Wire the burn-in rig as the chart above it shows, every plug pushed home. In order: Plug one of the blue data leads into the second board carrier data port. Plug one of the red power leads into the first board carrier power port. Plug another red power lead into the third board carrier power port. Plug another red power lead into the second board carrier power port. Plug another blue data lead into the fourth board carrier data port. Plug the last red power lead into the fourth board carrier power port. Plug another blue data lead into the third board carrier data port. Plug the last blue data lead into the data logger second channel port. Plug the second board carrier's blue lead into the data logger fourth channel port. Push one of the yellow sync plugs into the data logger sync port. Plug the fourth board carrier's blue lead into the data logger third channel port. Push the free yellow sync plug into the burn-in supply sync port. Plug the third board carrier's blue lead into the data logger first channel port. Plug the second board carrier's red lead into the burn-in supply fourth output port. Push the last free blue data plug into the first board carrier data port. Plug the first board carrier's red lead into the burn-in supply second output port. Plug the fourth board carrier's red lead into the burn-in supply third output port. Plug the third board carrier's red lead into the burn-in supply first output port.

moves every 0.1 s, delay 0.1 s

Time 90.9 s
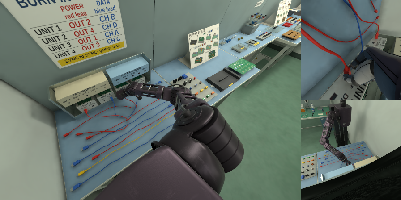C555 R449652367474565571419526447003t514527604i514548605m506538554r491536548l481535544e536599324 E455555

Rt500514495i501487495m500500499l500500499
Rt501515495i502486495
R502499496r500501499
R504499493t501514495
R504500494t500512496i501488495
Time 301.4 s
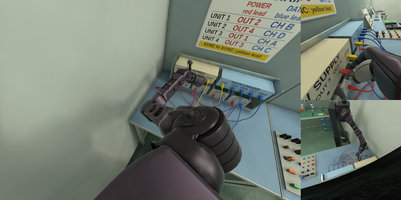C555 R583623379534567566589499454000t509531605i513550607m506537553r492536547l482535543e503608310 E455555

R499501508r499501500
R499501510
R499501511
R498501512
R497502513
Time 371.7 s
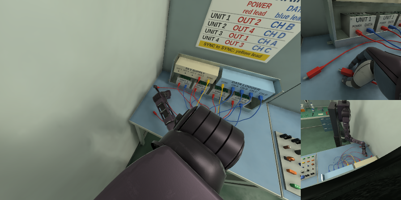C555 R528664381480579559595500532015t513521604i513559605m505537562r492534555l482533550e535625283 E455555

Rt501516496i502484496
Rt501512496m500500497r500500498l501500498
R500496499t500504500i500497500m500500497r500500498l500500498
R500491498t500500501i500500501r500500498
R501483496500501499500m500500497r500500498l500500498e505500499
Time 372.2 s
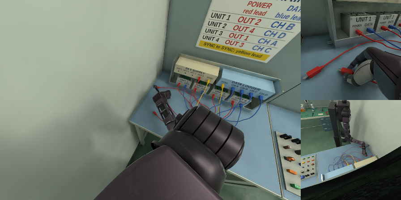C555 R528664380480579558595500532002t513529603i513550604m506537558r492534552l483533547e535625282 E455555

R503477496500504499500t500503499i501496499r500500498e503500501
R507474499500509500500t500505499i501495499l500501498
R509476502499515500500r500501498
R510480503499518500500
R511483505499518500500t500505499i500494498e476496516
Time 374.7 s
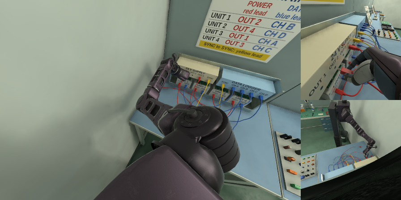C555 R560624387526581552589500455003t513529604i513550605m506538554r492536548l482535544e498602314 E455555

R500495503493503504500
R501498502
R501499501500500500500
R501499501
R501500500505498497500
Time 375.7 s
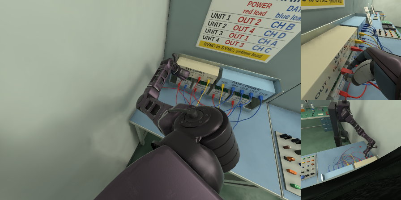C555 R561624389531574559589500454003t513529604i513551605m506538554r492536548l482535544e498604312 E455555

R499499500508499495500t502508498i501491497
Rt502510497i501489496m500500499
R500500500501500500500t502511496i502488496r499500499l500500499
Rt502513496i502487495
Ri502486495
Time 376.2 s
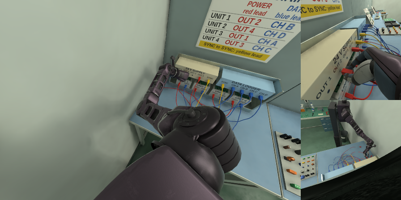C555 R561624390534566567589500455002t513529604i513550605m506538553r492536548l482535544e498606309 E455555

hold
Rt503515494i503484493
R501499502t503519492i504480491r500501500
R502500504t503520492
R502500505
R502500506
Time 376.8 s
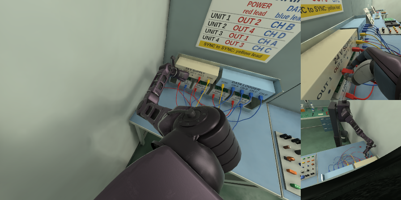C555 R561624390534566567589500455001t512530604i513550605m506538553r491536547l482535543e498606310 E455555

R501500505
hold
hold
hold
R501501505t507527486i506473485
R501501507t507529485i506471484
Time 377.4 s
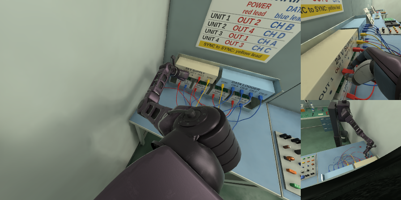C555 R561623392534566567589500454001t511530604i513550605m506538553r491536547l482535543e499606312 E455555

R500501509i506471483
R500501511
R500501512
R500501513t505528485
R499502513
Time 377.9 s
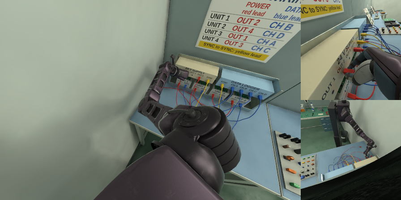C555 R561623394534567566589500454000t510532603i513551605m506538553r491536547l482535543e500605314 E455555

R498502512
R497502511
hold
R497502504
R499502500500498500500
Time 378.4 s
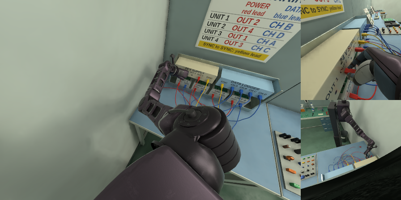C555 R561623394535566566589500454000t507534602i513553605m506538553r491536547l482535543e499605314 E455555

R501502496
R501502494
R500501495
hold
hold
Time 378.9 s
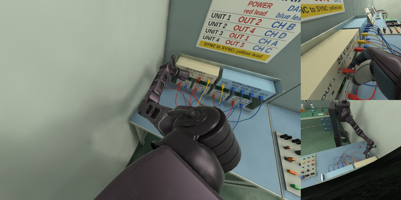C555 R562624391534566567589500455000t509532603i514551605m506538553r491536547l482535543e499606310 E455555

hold
Rt507525487i505472485
Rt505511496i502485494m500499504r500500501l501499503
Rt503494501i499501500m500498507r500499504l501498506
Rt503488501i499508500m500499506r500498505l500499505
Rt503488501i498509500l500499503
Ri499508500m500500502r500500502l500500501
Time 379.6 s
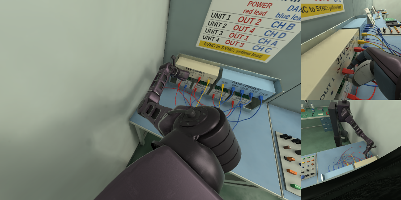C555 R562624391534566567589500455008t512525604i513554605m506536559r491535551l482533548e499606310 E455555

Rt500497500i499503500r500500502l500500501
Rm500500502l500500501
R499498496t500501500i500499500r500500502l500500501
R496495491m499500502
R492492484500499500500r500500501l501500501
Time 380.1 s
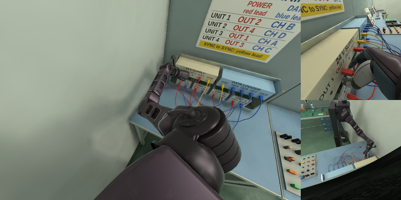C555 R561623390533566567589500455016t513520604i512560605m506536561r491535554l482533549e498606309 E455555

R490490476500496500500r500499501
R490494474500491500500m500501500e493515473
R494500479500487500500e507522470
R497505485500484500500e517525471
R499508488500483500500e523524472
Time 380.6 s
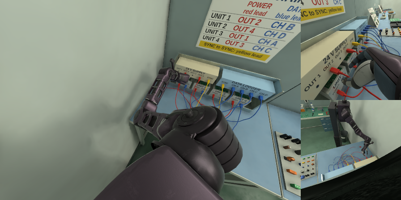C555 R557621381525567570594500466015t513520604i513559605m505536562r491534555l482533550e496613299 E455555

R500509489500483499500e528523471
R499508490500483500500e533521472
R499509491500483500500e537518473
R500509491500483500500e536515474
R500508492500484500500
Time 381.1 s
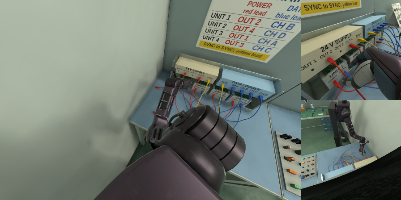C555 R556626375500567574600499500015t513520604i513559605m505537562r491534555l482533550e514625281 E455555

R499506493501487500500
R499504495501491500500
hold
hold
hold
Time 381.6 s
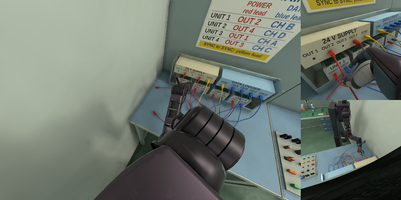C555 R555629373488566574599499517015t513520604i513559605m505537562r491534555l482533550e520627276 E455555

hold
hold
R497499499500499499500e505500498
R490497498500496498500e512501493
R480496495500493496500e520502487
R469497490500490495500e529502480
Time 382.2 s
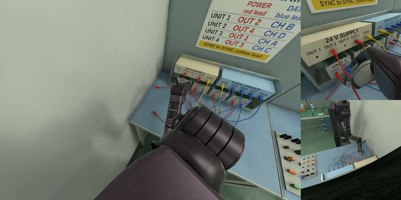C555 R551628372486567573597496522015t513520604i513559605m505537562r491534555l482533550e525628273 E455555

R459503482498486495500e537501474
R453512472496483496500e542497470
R451520461494483497500e544493468
R454525453492484499500e543490469
R461526450490485501500e538488473
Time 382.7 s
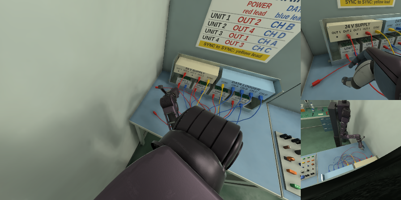C555 R527635356472574562587493548015t513520604i513559605m505537562r491534555l482533550e545626257 E455555

R471522456491488502500e530488479
R482515468493493501500e521490487
R491508483496496501500e511495494
Re505498499
hold
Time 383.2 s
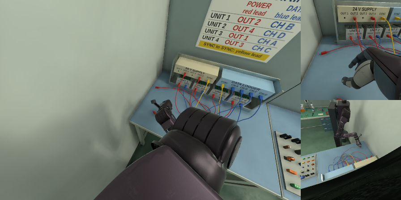C555 R519642341463578550581500559015t513520604i513559605m505537562r491534555l482533550e554622251 E455555

hold
R499500499
R499501497499500500500
R499502494498498502500
R499505487497496504500
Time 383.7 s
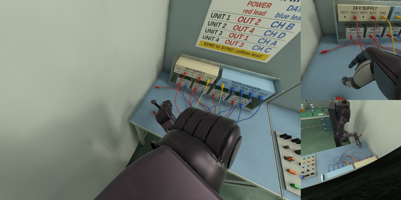C555 R519643340463579549581501559015t513520604i513559605m505537562r491534555l482533550e555622251 E455555

R500510478496494506500e519487484
R498514472497497503500e518486481
R497517469502503496500e499492473
R494518478504506493500e486499478
R490520492503504495500e491503497
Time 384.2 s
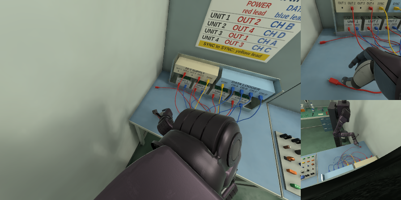C555 R518650328461579547579503561015t513520604i513559605m505537562r491534555l482533550e559617241 E455555

R492517503e498504510
R497509504e501503508
Re501501503
hold
hold
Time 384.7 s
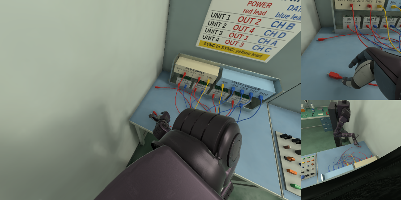C555 R516655328464579549581500559015t513520604i513559605m505537562r491534555l482533550e557618241 E455555

R492506508501499500500
R485513517501498500500e496508522
R484516518500498500500e500507529
R488515514500498500500e500505522
R492513507e499503513
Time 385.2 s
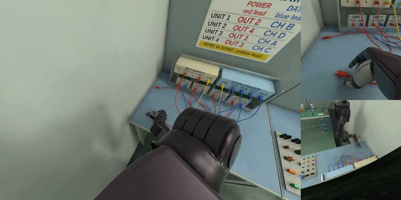C555 R511661334462579549579500561015t513520604i513559605m505537562r491534555l482533550e556621250 E455555

R495509503e501501510
R498505501
hold
hold
hold
Rt500504500i500496500
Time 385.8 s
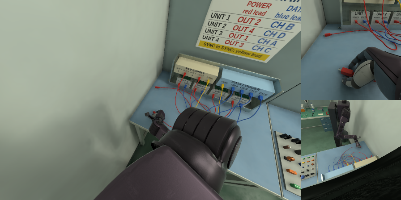C555 R510664335462579549579500561015t513520604i513559605m505537562r491534555l482533550e556621253 E455555

hold
Ri500496500
Rt500503500i500496500
Rt499503500i500496500
Ri500496500
Rt500503500i501496500
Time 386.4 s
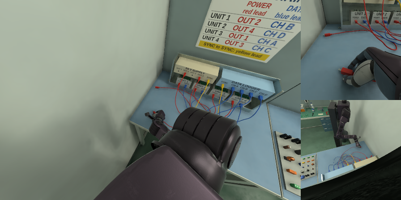C555 R510664335462579549579500561007t513525604i513553605m505537562r491534555l482533550e556621253 E455555

Rt500503500i500496500
Rt500504500i500495500
Rt500499500i500499500
Rt500505498i501494498
Rt501511496i502489495m500500497r500500497l500500498
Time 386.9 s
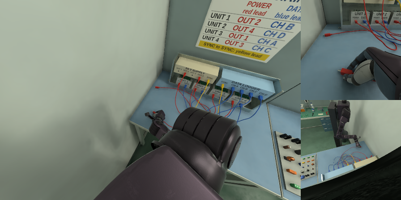C555 R510664335462579549579500561004t513527605i513550606m505537562r491534555l482533550e556621253 E455555

Rt501515495i502486494
Ri502488495
R499497499t501510497i501492497m500500497r500500498l501500498
R499493499t501506499i501496499r500500498
R501486498m500500497r500500498l501500498
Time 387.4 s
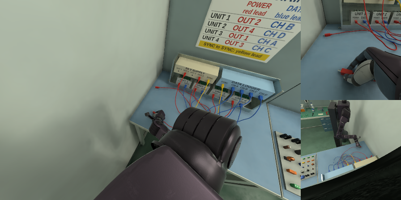C555 R510663335462579549579500561002t512528604i513549605m505537558r492534552l482533547e556621253 E455555

R504477498501502500500r500500498l500500498
R509472503503506501500m500500498
R514472512506512502500e497502501
R517475518509516502500e492505505
R518478521509517502500
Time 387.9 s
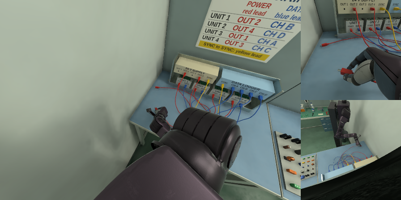C555 R515650339467574558586498551003t513528604i514550605m505537555r492534550l482533545e556622253 E455555

R518481521509517503500t501506498i501493498m500500499r500501499l500501499e479508503
R518481521509517503500i501494498e471510501
R518480522509517502500e466510504
R519479522509518502500t501508497i501492497r500501499e462510507
R520478523508518502500t501510497i501491497m500500499l500501499e461508514
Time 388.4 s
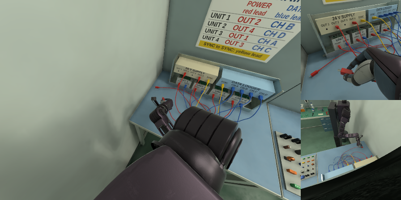C555 R525640350483563575597497525003t513528604i514550605m505537555r492534549l482534544e545625254 E455555

R522478523506518502500t501511496i501489496r500501499e465507522
R525476525504519502500t501512496i501488496m500501498r500501499e465504531
R528475525501519502500t502514495i502487495l500500499e465501539
R530473525497518502500e459496546
R532474524492517502500r500501499e451489553
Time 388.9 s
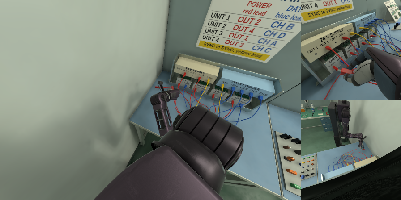C555 R541626364510557582599500487002t513529604i513549605m505538553r492536548l482535543e521628272 E455555

R533477521489516502500t502513496e452481557
R533482517487515503500e460475557
R534491512486513504500e473473552
R535501507486512505500e486473546
R532508508488509504500e495476538
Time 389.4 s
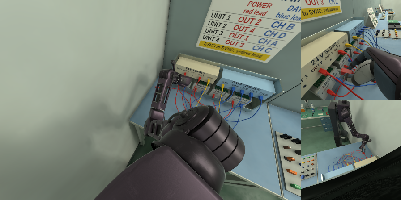C555 R560619373525574562592501461002t513529604i514549605m505538553r492537547l481535543e503615300 E455555

R526510516493505502500e499478534
R517509519497502501500e501482526
R510506516e502487518
R505502510e502492510
Rt501511496i501489496
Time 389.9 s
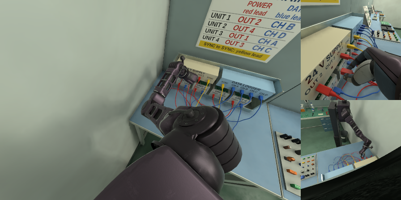C555 R570624380526581552589500455002t513529604i514549605m505538553r492537547l481535543e503607311 E455555

Rt501506498i501494498
R500499499t501505499i501495499m500499501r500499500
Rr500499501l501500501
R500499501500502500500m500499502
R501498503499505501500i500494498e500491510
